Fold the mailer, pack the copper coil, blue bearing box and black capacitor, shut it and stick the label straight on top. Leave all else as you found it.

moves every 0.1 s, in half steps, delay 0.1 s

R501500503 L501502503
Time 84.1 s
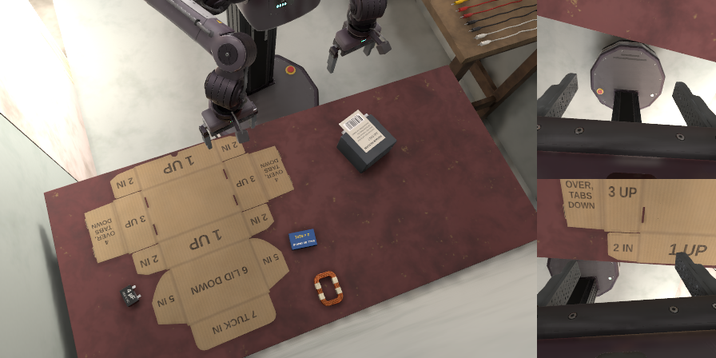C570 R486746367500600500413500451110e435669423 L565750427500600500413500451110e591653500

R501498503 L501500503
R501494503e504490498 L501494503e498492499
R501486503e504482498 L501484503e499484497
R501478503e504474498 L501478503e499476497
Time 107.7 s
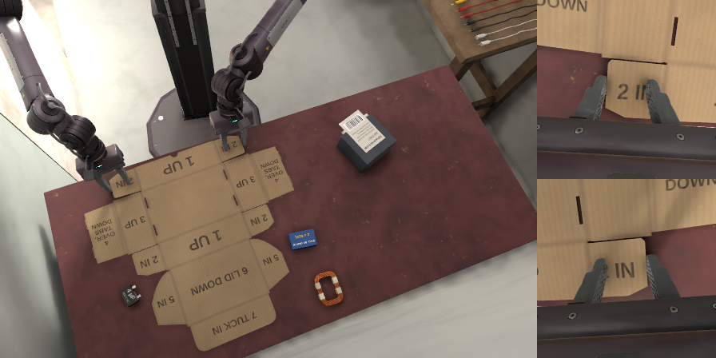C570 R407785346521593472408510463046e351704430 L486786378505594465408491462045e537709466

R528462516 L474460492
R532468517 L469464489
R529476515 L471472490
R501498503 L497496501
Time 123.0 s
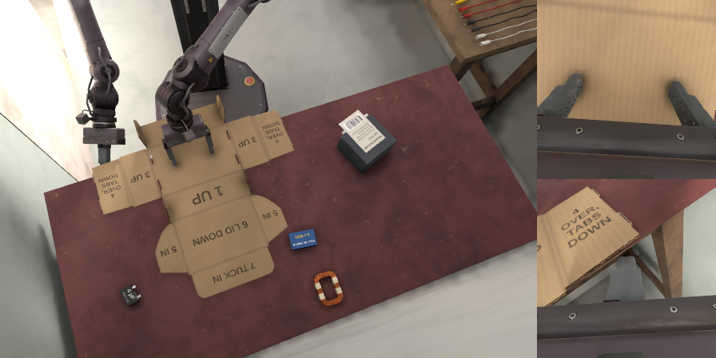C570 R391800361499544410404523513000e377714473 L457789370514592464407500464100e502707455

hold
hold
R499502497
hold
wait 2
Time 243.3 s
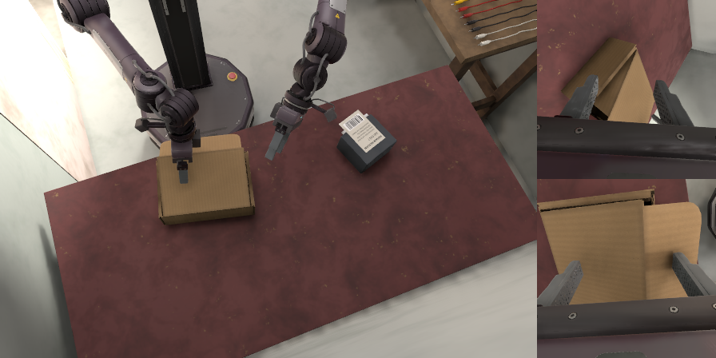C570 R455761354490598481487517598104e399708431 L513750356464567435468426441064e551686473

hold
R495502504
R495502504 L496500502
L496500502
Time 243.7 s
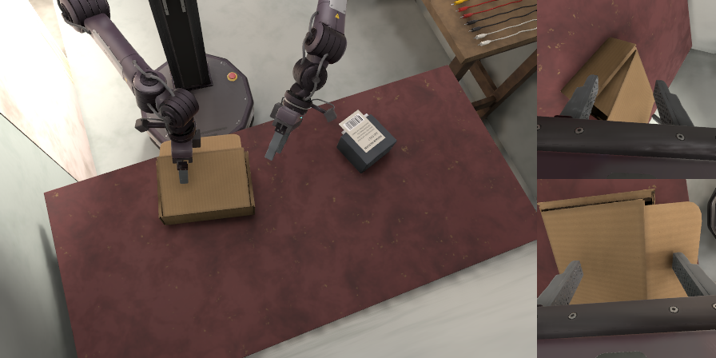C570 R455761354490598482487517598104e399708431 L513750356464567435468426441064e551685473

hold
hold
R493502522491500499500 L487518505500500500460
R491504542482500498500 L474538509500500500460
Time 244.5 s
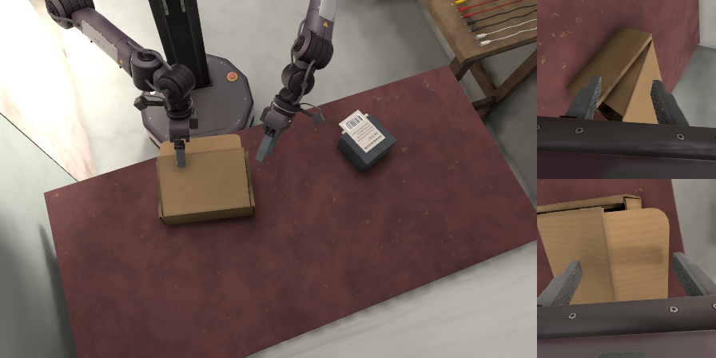C570 R453762364492594466488533594104e387714438 L505760358463567435467425442050e548689473

R497532493478500497500 L463540501501500498460
R496528488482500498500e479490485 L461530497501500498472
R496516492 L474520499500500500500
R497506501 L489514502
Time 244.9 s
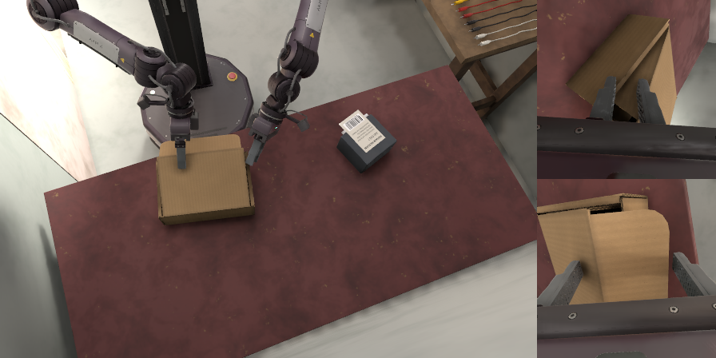C570 R452768363494588453488546588104e378713435 L498768358464567435467426441017e543694471

R499502502498500499500 L496512502
L498512503
R499502502500500500500 L499510502
hold
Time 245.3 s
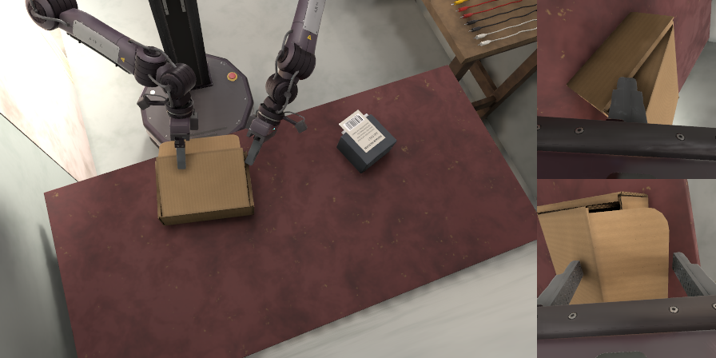C570 R452768363494587452489547587104e377712435 L497769358463567435468425442000e542695471

hold
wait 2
R501502498
hold
hold
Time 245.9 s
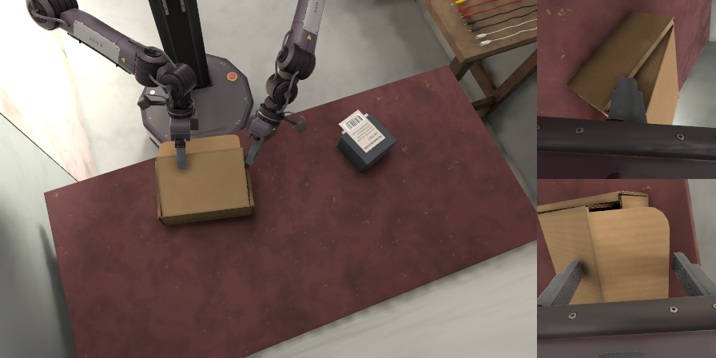C570 R453768363494588452489547587104e378712435 L497769358463567435468425442000e542695470

hold
R497500491504500501500
R495496479507498500500
R496488481509498501500
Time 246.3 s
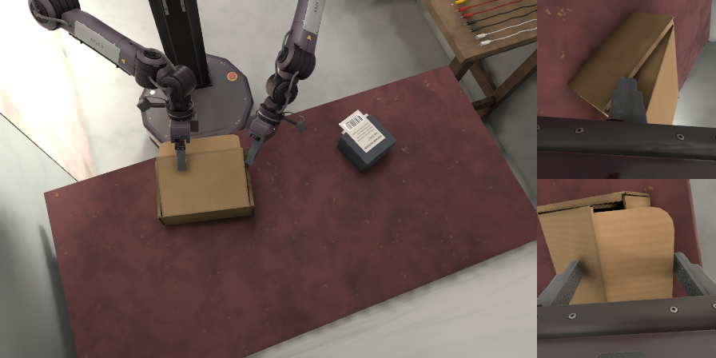C570 R452767361494589454488545588104e379712435 L497769358463567435468425442000e542695470

R498482484512500501500
R502480482512500501500
R502484479511500502500
R501490477511500502500
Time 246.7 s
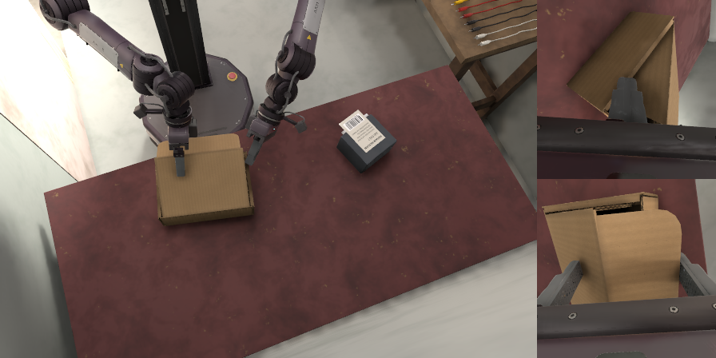C570 R453763357493592461487538592105e385713435 L497769358463566435468425442000e542695470

R501494474511500502500
R504500473511500502500
R504508473509502501497
R504514473510502500500
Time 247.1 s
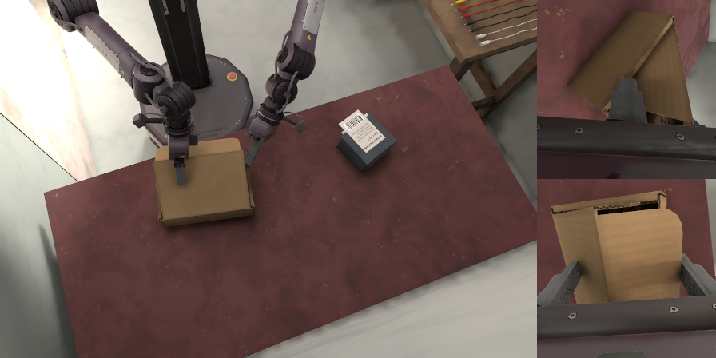C570 R453761351492594467486531594107e392710432 L497769358463566435468425442000e542695470

R501520474512502501500
R501524477512500503500
R501526481513500502500
R500522490513502502500
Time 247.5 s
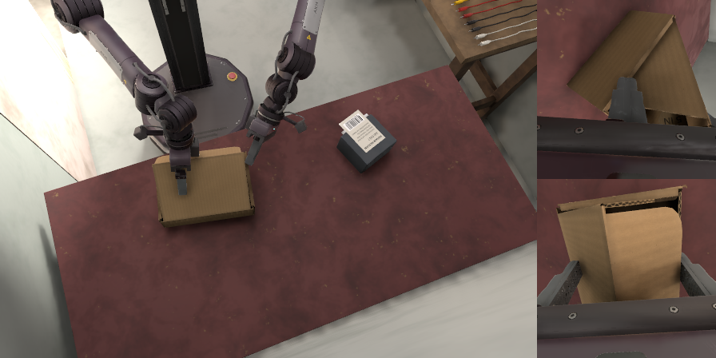C570 R454763345492595470486529595106e397707428 L497769358463566435468425442000e542695470

hold
hold
hold
R495514497503498502500
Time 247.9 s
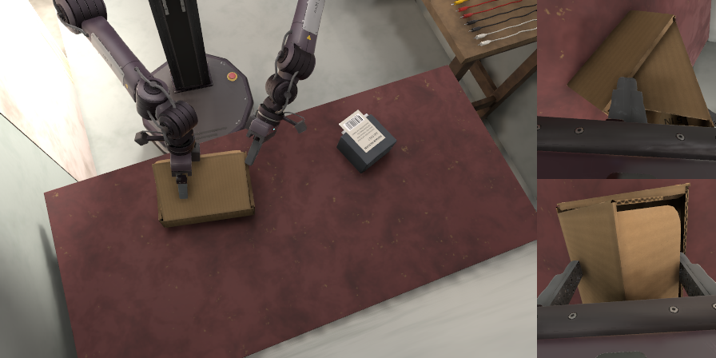C570 R455764344492596473487526596105e399705427 L497769358463566435468425442000e542695470

R497516491502496501500
R495518489506496502500
R497520491511498502500
R498518496512500503500
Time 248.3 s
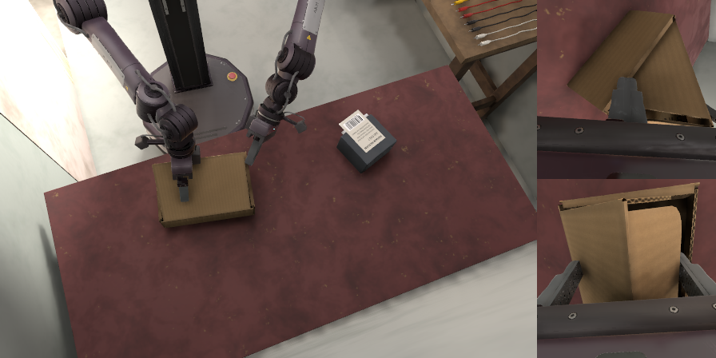C570 R455765342493596473484526595104e400704426 L497769358463566435468425442000e542695470

R498516503515500503500
R497516505515500503500
R496518507514500505500
R494518508515500506500
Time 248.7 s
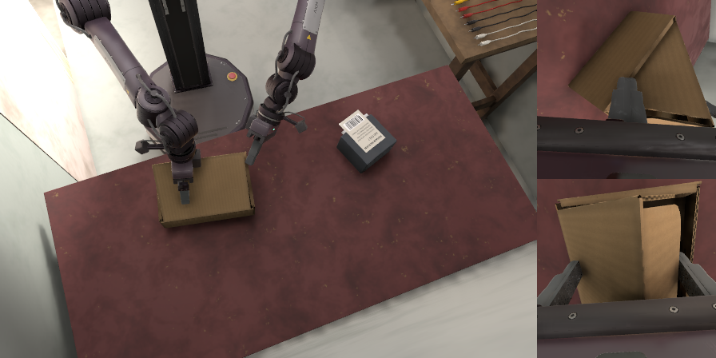C570 R455765341492597478484521597105e403701423 L497769358463566435468425442000e542695470

R494516508517500504500 L498508503
hold
hold
hold
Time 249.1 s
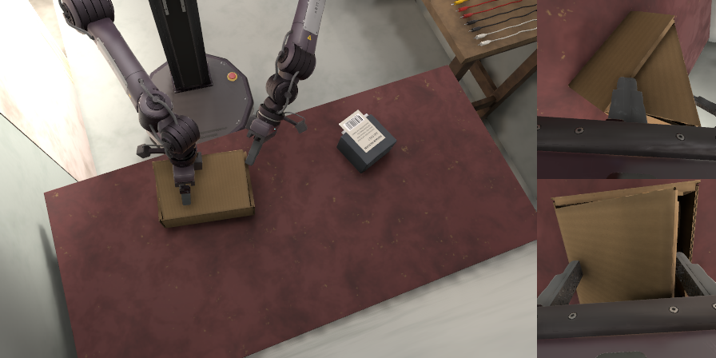C570 R456766342491598483484515598105e406698422 L497770358463567435468425442000e542695470

R492514512517500504500
R491518513525500505500
R491520513
hold
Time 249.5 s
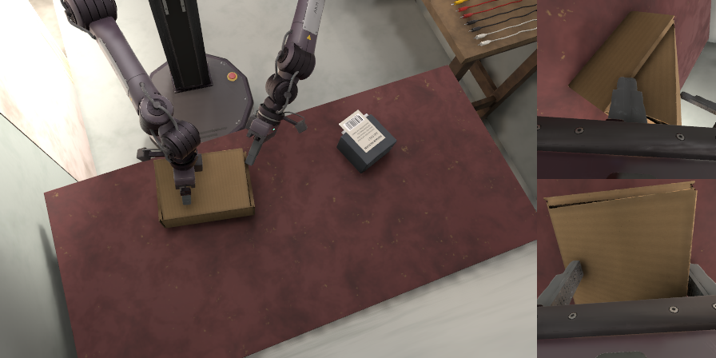C570 R456767342490599492484507598104e409693419 L497769358464566435468425442000e542695470

R492514509
hold
R492512509
R490512515
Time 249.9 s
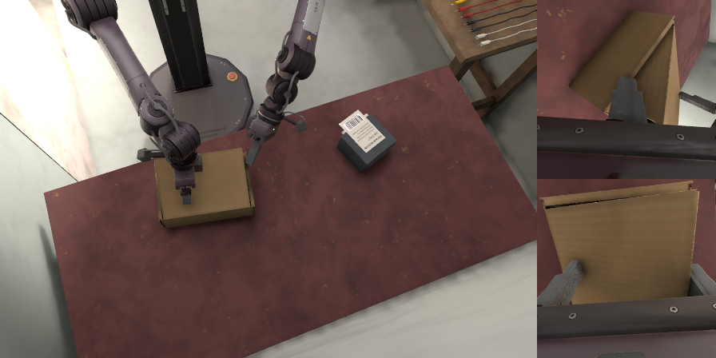C570 R456767343490599492484506598104e410693419 L497769358463566435468425442000e542695470

R489510524503500502500
R487508530
R489506531503500502500
R490506529502500501500
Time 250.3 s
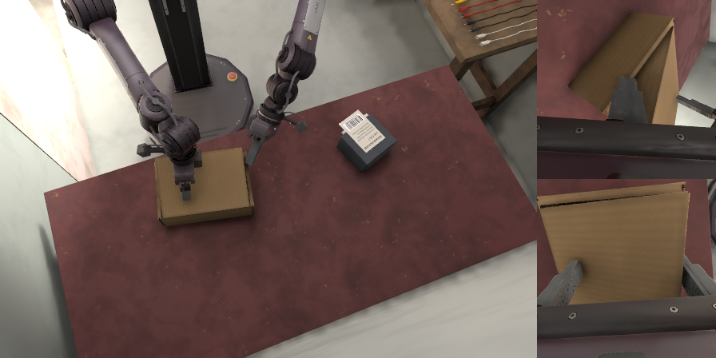C570 R455767346490599491484507598105e407698422 L497769358463567435468425442000e542695471

R490506525
R492504516502500501500
hold
hold
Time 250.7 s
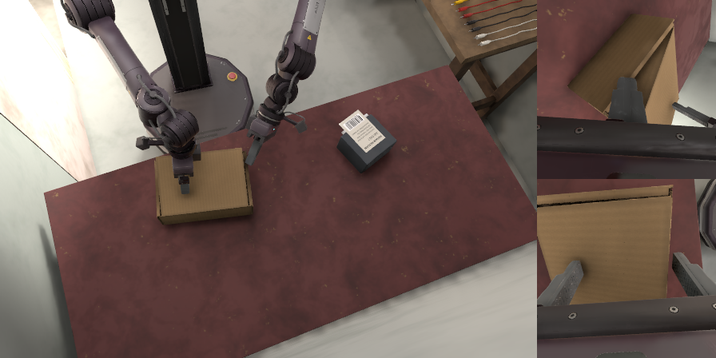C570 R454767350490599491484508598103e405702426 L497770358463567435468425442000e542695471

hold
R497500501500500500500 L497500501500500500500
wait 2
L499502502
R498502503
L508492506
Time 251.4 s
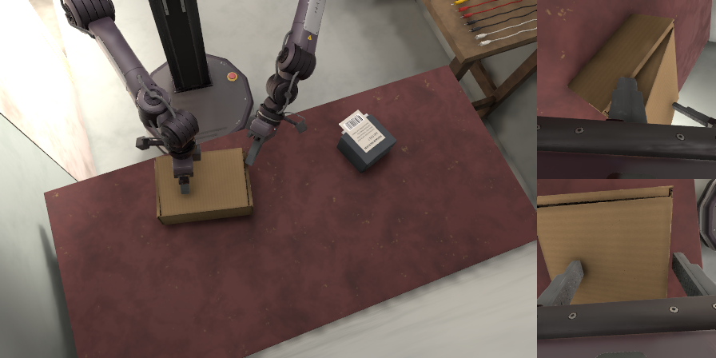C570 R454767350489599491484507598103e405702426 L497769358463567435468425442000e542695471

R496504507502502501500 L525476512
R494506508503504499500 L538464519
R493508510504504501500 L542464524
R492510512504504501500 L541464525
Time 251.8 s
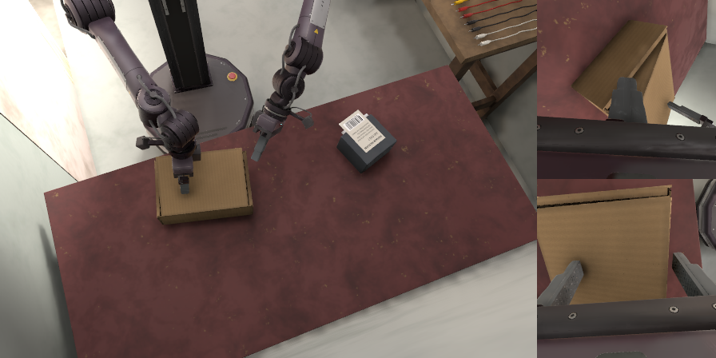C570 R454767350490599491485507599103e405703426 L502765360463567435468425442000e546692474

R493510510504504501500 L539466524
R493514510506502502500 L529474517
R493516507506500502500 L512488508
R494520505506500502500
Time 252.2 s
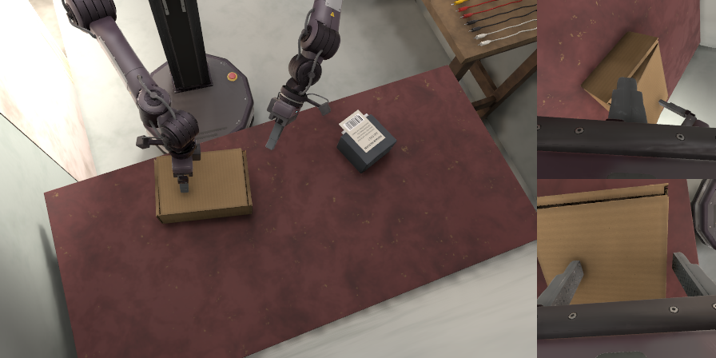C570 R454769351489599494487504599104e405702426 L511757365463567435468425442000e552688480

R495522504
R495518504
hold
R493498503497502501500
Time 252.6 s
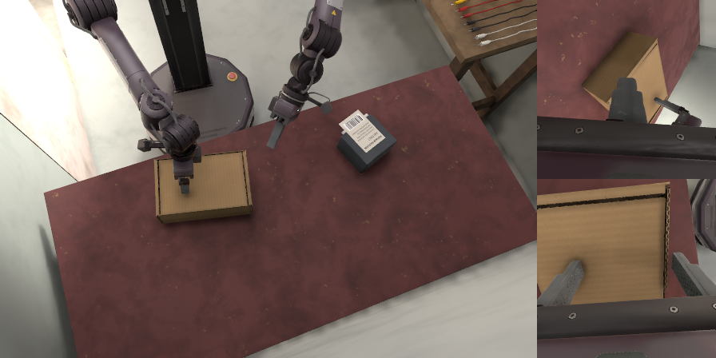C570 R454771351488599496487503599103e406701425 L511757365463567435468425442000e552687480

R493476503489502498500
R497454501482500498500
R496448502481500499500
R498460503485500497500
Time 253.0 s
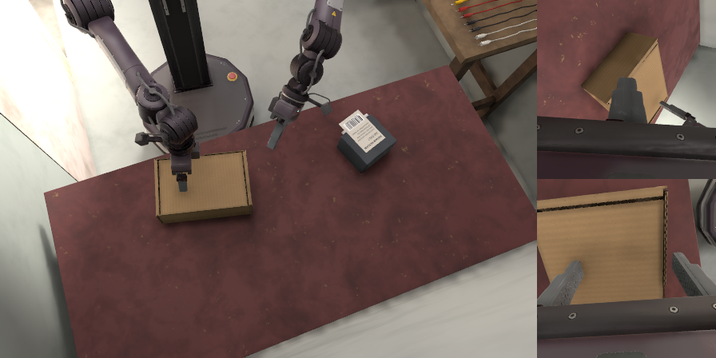C570 R453766351489599488488511599103e402706429 L511757364463567435468425442000e552687480

R498482503
hold
hold
hold
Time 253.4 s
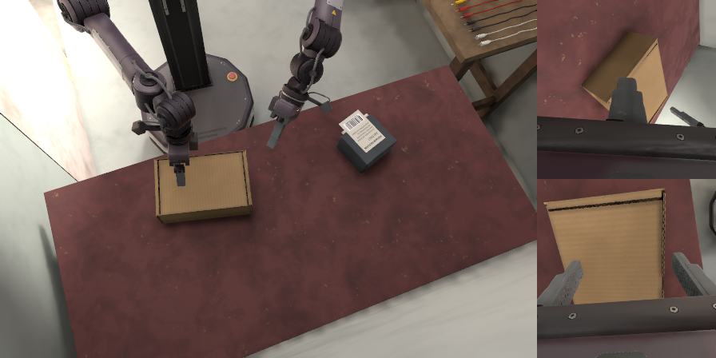C570 R453761352491598481488517598103e399708431 L511757365463567435468425442000e552687480

hold
R498500503
R497500505
hold
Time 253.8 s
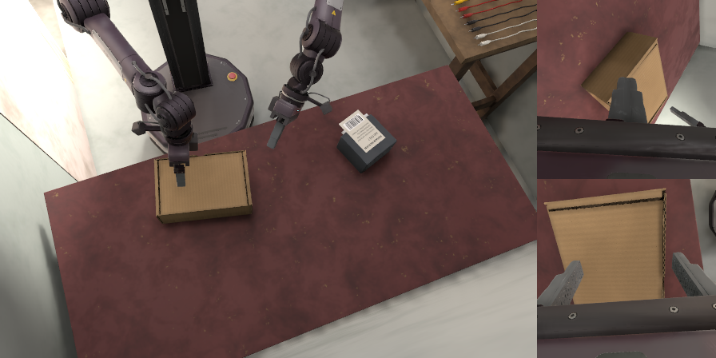C570 R453761352491598482488517598103e399708431 L511757365463567435468425442000e552687480

hold
hold
R472494491495488497480 L524504521493482500510
R450486481491476492460 L550508544487462498509e520496570
R441482479491472489500 L560508558482454498500e519492576
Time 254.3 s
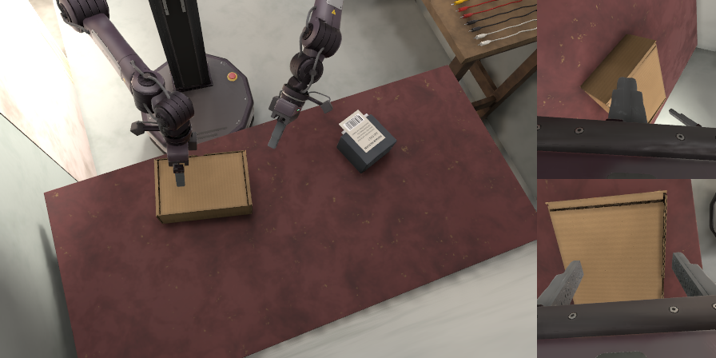C570 R451760351492598480484519597103e397709432 L514757366467565432471424442000e553688484

R443484478491472489460 L561506556482454498511
R444488476490472490500 L563508553482456498500
R444490476490472490460 L563510550482456498507
R444488476491472489460 L563510550484454499500
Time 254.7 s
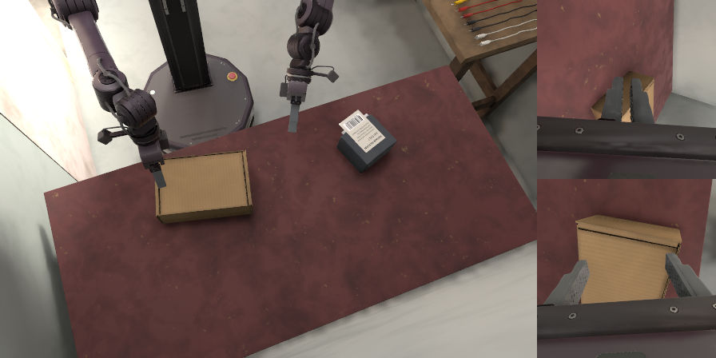C570 R439756346505596472466528590080e390713437 L528759378494556417489417445010e556686499

R441488479491472489460e494504505 L564508551483454500504
R442490482491472489460 L565508554481456499500
R445492485491474489460 L564510556482456498504e482524516
R467496492495484494460 L563508557483454496500e478528511
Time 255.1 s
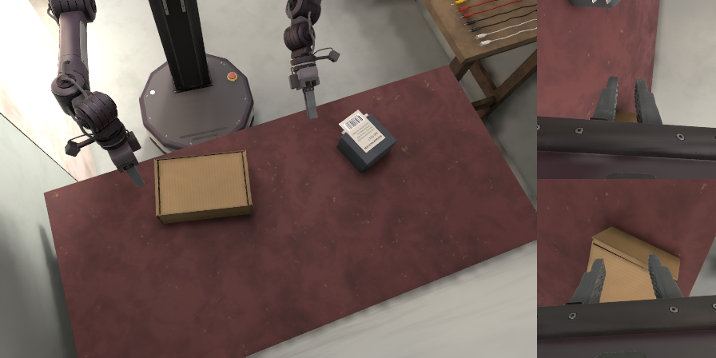C570 R426753340520593468450538578042e388715440 L542761389523545414507411455019e554689508

R488500499498494499473 L560508558483454496503
L557508555484458499500
R499500502 L550506551485464497500
L527502531491478499500
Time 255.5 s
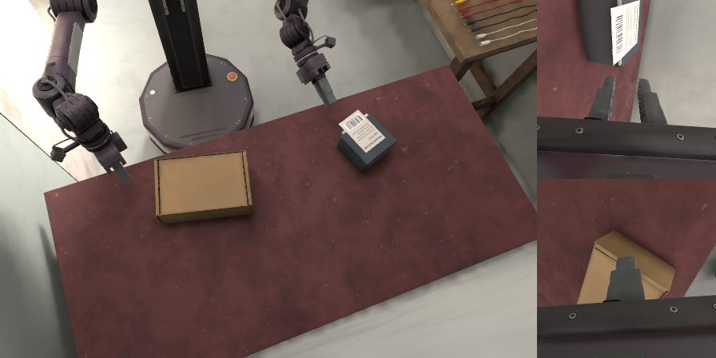C570 R422753339525591467445541573000e389715440 L556762402552535422518406470026e549695511

L508502510
L500500500498498499500
hold
hold
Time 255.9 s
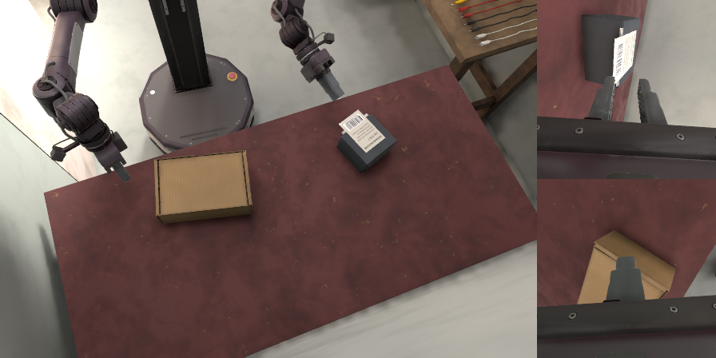C570 R422753339525591467445541573000e389715440 L560763406559531426520405476026e546697512

hold
hold
L498500499
hold
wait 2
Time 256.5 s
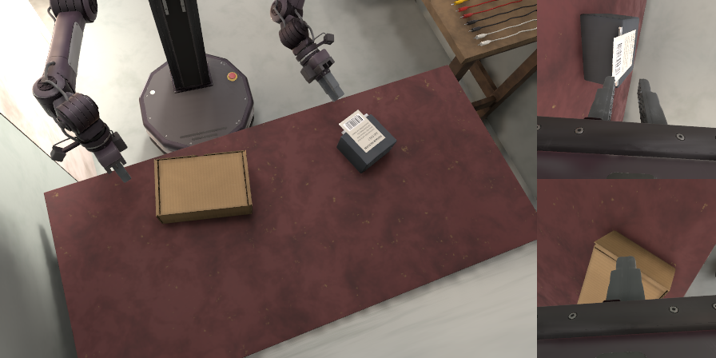C570 R422753339525591467445541573000e389715440 L560763406559531426520405476026e546698512

L512524482
L528544463500498500500
L533536455
L531520458e495510465
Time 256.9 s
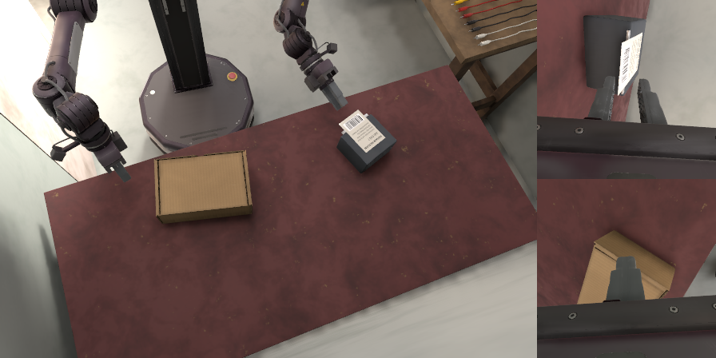C570 R422753339525591467445541573000e389715440 L564769400560531426520405477026e543701508

L528508466
L520504477
L510502490
hold
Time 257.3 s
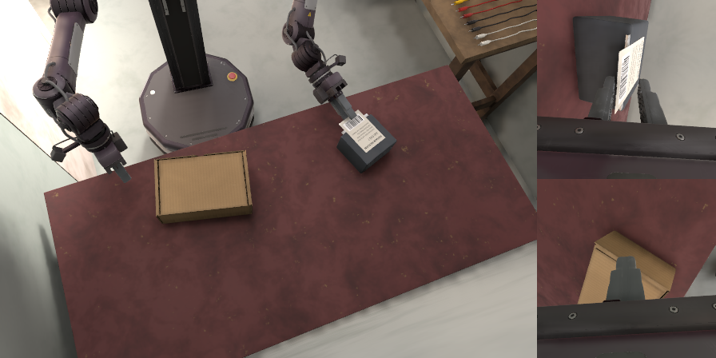C570 R422753339525591467445541573000e389715440 L570770393560531426520405477026e542703502

hold
L499500502500500500474
L499500502
hold
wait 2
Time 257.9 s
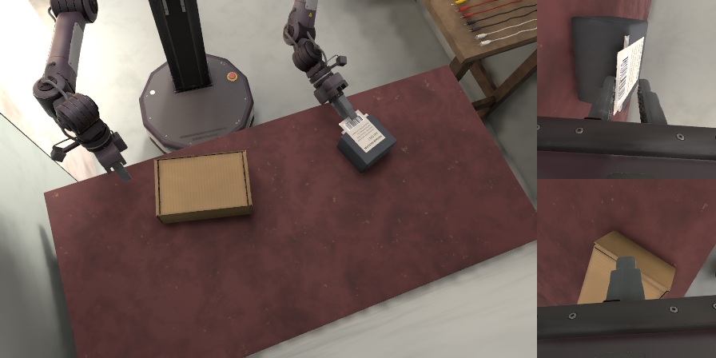C570 R422753339525591467445541573000e389715440 L570770393560531426520405476021e542703502

hold
hold
hold
hold
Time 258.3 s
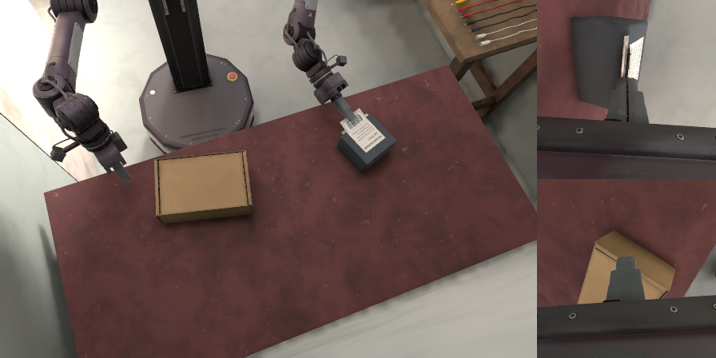C570 R422753339525591467445541573000e389715440 L570770393560531426520405476000e542703502

hold
L489494512
L479486524
L468480536
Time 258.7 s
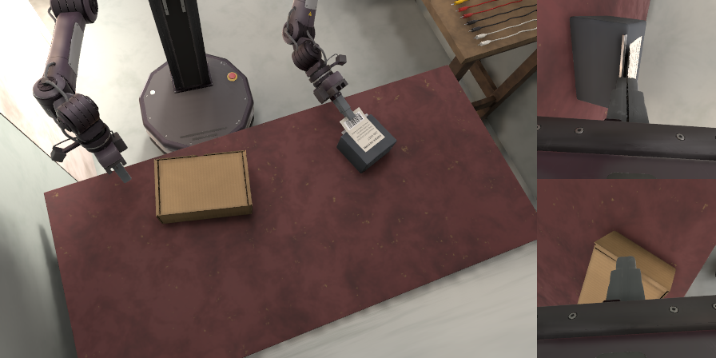C570 R422753339525591467445541573000e389715440 L569770394560531426520405476000e543702503

L469470539
L470468537
L472466534e518478517
L472464534
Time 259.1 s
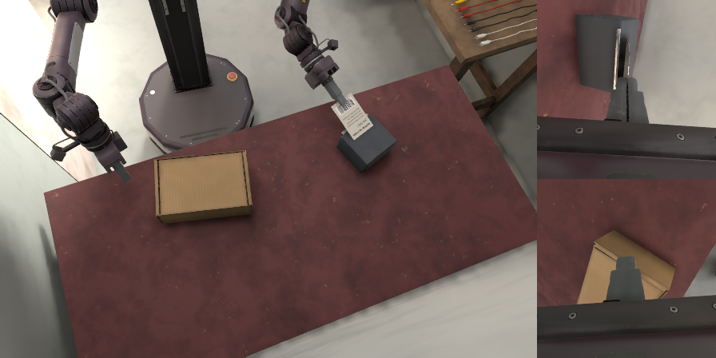C570 R422753339525591467445541573000e389715440 L562763402560531426520405476000e545699509

L472462534
L471464536
L473466532
L482480519
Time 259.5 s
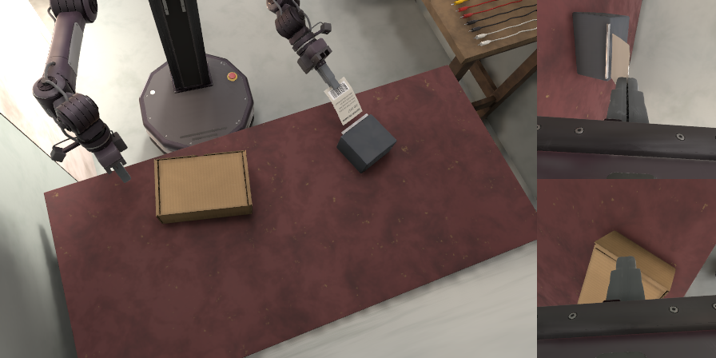C570 R422753339525591467445541573000e389715440 L556755410560531426520405476000e549694514

L494494505
hold
hold
R513502499 L460496477500506500500
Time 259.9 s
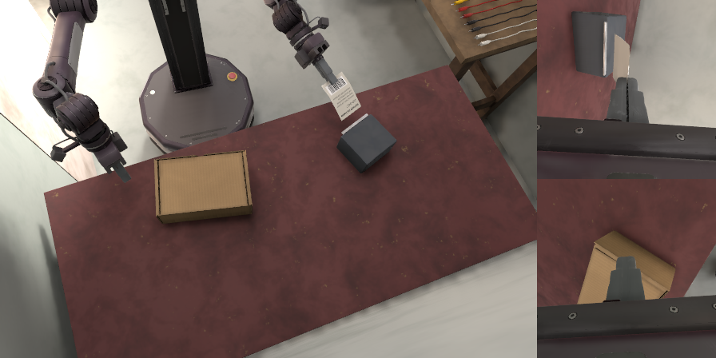C570 R422753339525591467445541573000e389715440 L555753411560531426520405476000e549693515

R528504497 L419494455500514500500
R535506495 L403492446503516499500e475536469
R535506495 L405492448503516499500e476532464
R535504495 L406494446502518501500e473532465
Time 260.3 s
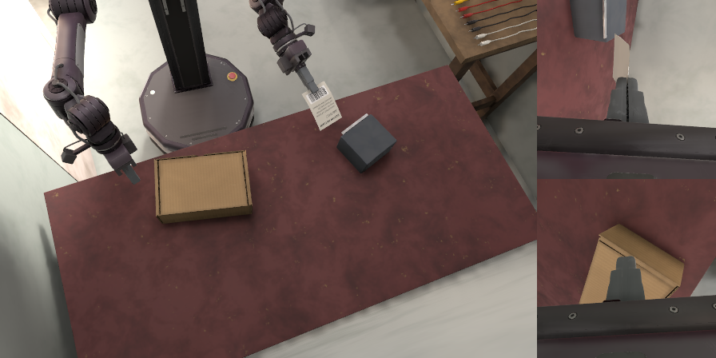C570 R429754338525591468445541573000e389714439 L539751401553532421518405473000e545699511

R534504496 L408494447502518501500e470532465
R536504498 L408494450502516501500e467532463
R536502498 L410494448502516501500e465528459
R536504498 L407494444502518501500e464526456
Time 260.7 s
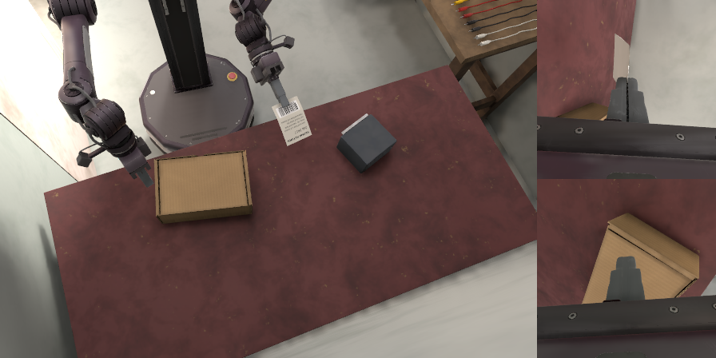C570 R437754337525591467445541573000e390713436 L519750389542534416515406470000e538706503

R534506496 L410496441502516501500e462524452
R535504495 L412500440502516501500e461522451
R534504496 L415502440502516501500e459518450
R536504498 L415502440502516501500e458514447
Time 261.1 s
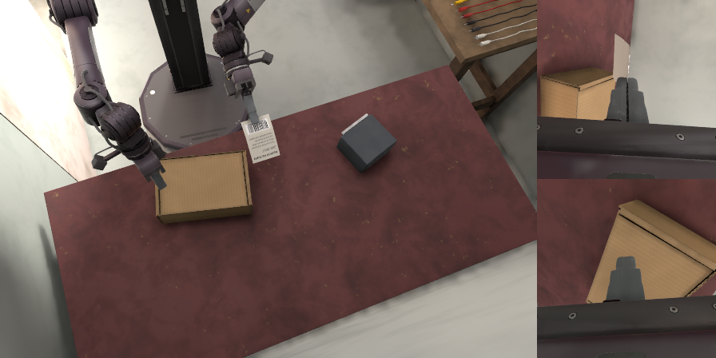C570 R445755336525591468445541573000e392711433 L499749375531535412511406467000e529712493

R534502496 L415500440502516501500e457510446
R530504499 L415500440502516501500e457508446
R527502499 L416502438502516501500e455504445
R524502500 L418502439502516501500e452500446
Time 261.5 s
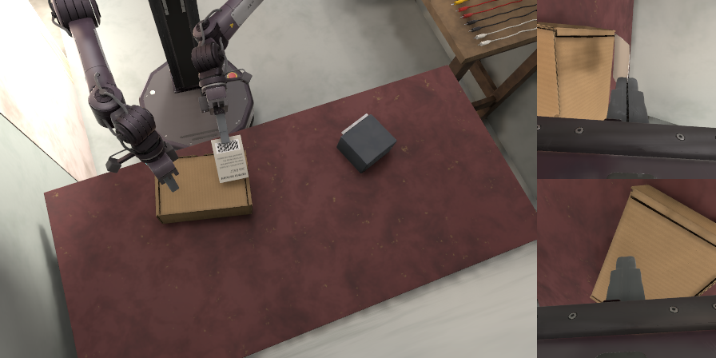C570 R452756335525591468445541573000e394709430 L480749361520536409508407465000e519715482

R523502499 L423506445502514501500e452496450
R520502499 L445524463502510501500
R514502500 L470540484500506500500
R511500502 L488538499500504500500
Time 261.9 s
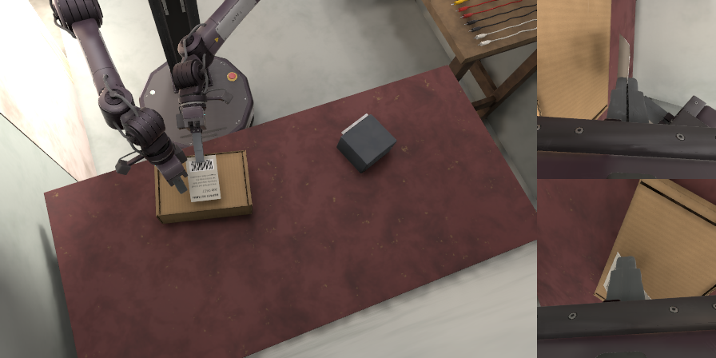C570 R457756334525591468445541573000e397707428 L466753350512537408505407463000e509714472

L496530509
L501524513
L500524510
L500524510
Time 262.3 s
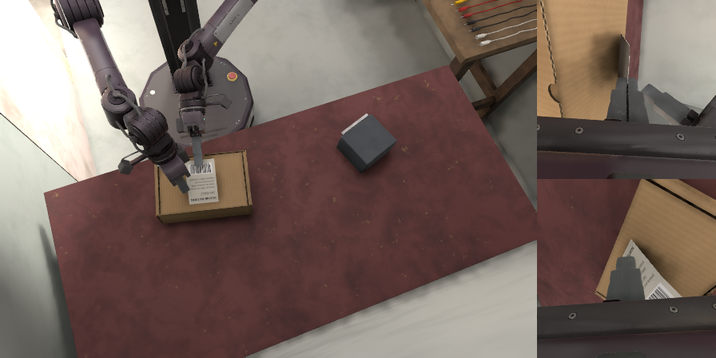C570 R458756334525591467445541573000e397706428 L465759351511537408505407463000e506715472

L499526509
L500526510
L499522509
L498514506e499498494
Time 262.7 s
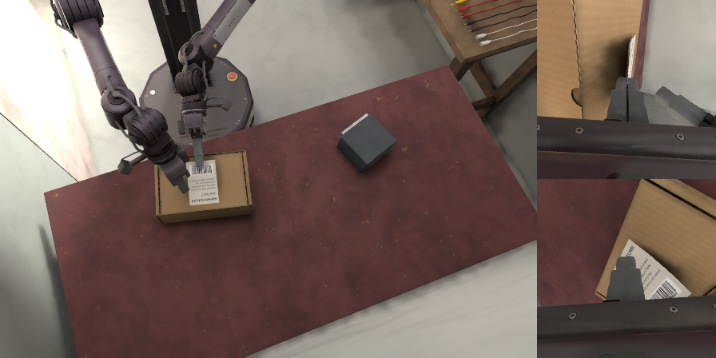C570 R458756334525591467445541573000e397706428 L465765353511538408505407463000e504716473

hold
hold
hold
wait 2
L502500504
